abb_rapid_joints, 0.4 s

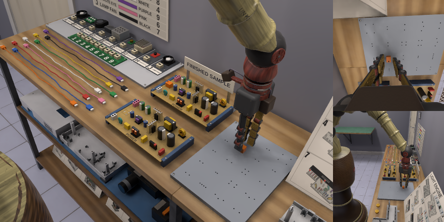R joints 23 40 30 69 0 40 73, 653 -259 38, 0 0 -100, -99 10 0, 27. Torso joints 261. Camera 45 -475 668, 60 46 -65, 62 -78 1
MoveAbsJ [22.7,40.1,30.5,68.8,0.3,40.5,73.1], vmax, fine, tool0;
g_MoveTo 27.2;
Set_torso [261.1];

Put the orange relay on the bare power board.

MoveAbsJ [22.7,41.4,30.7,68.2,0.4,39.7,73.0], vmax, fine, tool0;
g_MoveTo 0.2;
